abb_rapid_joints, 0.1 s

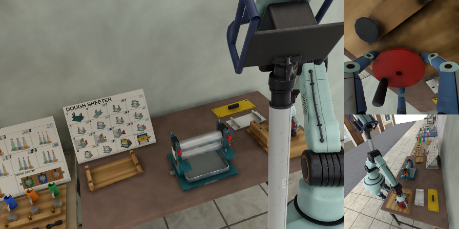R joints 27 37 97 6 31 -59, 471 -254 33, 10 -7 -99, 88 47 6, 106, tips 0 -64 147, 47 27 146, -55 32 146. Torso joints 251. Base. Camera -491 597 978, 80 -21 -57, -31 -95 -10
MoveAbsJ [26.6,36.9,97.5,5.8,30.6,-58.6], vmax, fine, tool0;
g_MoveTo 105.8;
Set_thumb [0.0,-64.3,146.7];
Set_index [47.1,27.3,146.4];
Set_middle [-55.4,31.9,146.1];
Set_torso [251.4];
Set_base [0.0,0.0,0.0];

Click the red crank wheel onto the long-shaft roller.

g_MoveTo 96.7;
Set_thumb [0.0,-60.8,146.7];
Set_index [42.6,24.3,146.4];
Set_middle [-50.0,29.0,146.1];
